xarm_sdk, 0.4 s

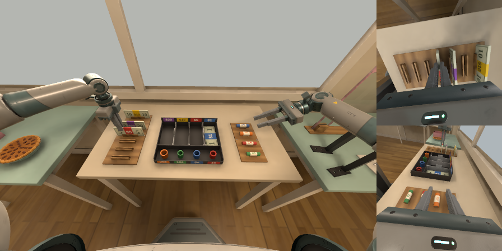R 600 -365 121, 1 87 -50, 100 -1 0, 44. L 599 372 73, 0 0 -100, 100 -2 0, 7. Base. Head 0 47. Camera 135 0 586, 68 0 -73, 0 -100 0
right.set_servo_cartesian([600.2, -365.0, 120.9, 179.9, -60.2, 89.4])
right.set_gripper_position(293)
left.set_servo_cartesian([599.2, 371.6, 73.2, -179.8, -0.1, 89.0])
left.set_gripper_position(48)
base.move(0.0, 0.0, 0.0)
head.move(0.1, 46.6)

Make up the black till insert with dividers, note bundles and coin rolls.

right.set_servo_cartesian([600.0, -365.0, 121.0, 179.9, -60.2, 89.4])
left.set_servo_cartesian([598.8, 367.8, 102.5, -179.5, 0.4, 90.7])
left.set_gripper_position(1)
base.move(-0.2, -0.2, 0.0)
